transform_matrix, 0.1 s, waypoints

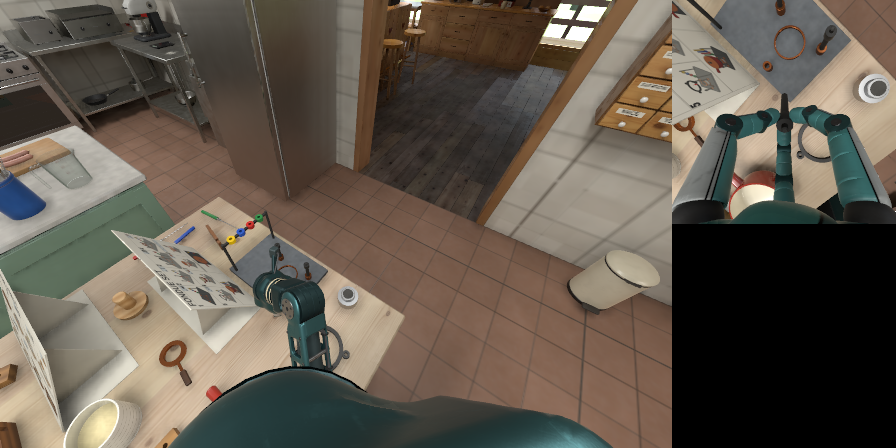R 440 -23 1007, 39 -3 -92, -70 -66 -27, 14, tips 0 -15 152, 14 8 152, -13 7 152. Base. Head -26 49. Camera 100 -34 1643, 59 -29 -75, -43 -90 0
matrix: 0.604 -0.698 0.385 0.440 -0.748 -0.663 -0.029 -0.023 0.276 -0.270 -0.922 1.007; gripper: 0.014; thumb: 0.000 -0.015 0.152; index: 0.014 0.008 0.152; middle: -0.013 0.007 0.152
base: 0.000 0.000 0.000
head: -0.449 0.850

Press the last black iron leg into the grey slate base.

matrix: 0.604 -0.698 0.386 0.440 -0.748 -0.663 -0.029 -0.023 0.276 -0.271 -0.922 1.007; gripper: 0.000; thumb: 0.000 -0.002 0.145; index: -0.006 -0.002 0.139; middle: 0.006 -0.004 0.140
base: 0.000 0.000 -0.002
head: -0.446 0.850
